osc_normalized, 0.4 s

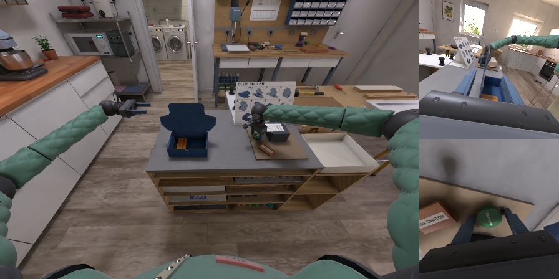R 807 -332 788, 9 -19 -98, 88 47 -1, 67. L 813 324 1007, -4 -100 0, -100 4 0, 56. Base. Camera 146 -1 1429, 70 -2 -71, -3 -100 0

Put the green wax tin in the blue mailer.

[0.000, -0.001, -0.010, 0.000, 0.000, 0.000, -0.07, 0.000, 0.000, 0.000, 0.000, 0.000, 0.000, -0.02, 0.000, 0.000, 0.000]
